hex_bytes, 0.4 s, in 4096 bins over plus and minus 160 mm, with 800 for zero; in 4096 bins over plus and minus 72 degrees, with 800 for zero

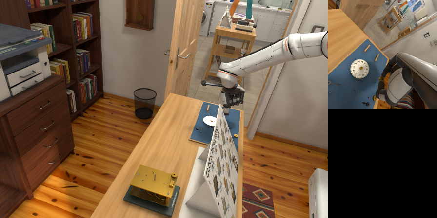R 402 621 981, 21 96 -15, 39 6 92, 6, tips 25 46 154, 26 83 156, 9 64 89, -14 60 79, -31 59 72. Base. Camera 1537, 6 54 84, 99 -10 0

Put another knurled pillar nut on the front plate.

A4B41369F85F7EC770FFF800800800800800800800800800800800800800800800800800800
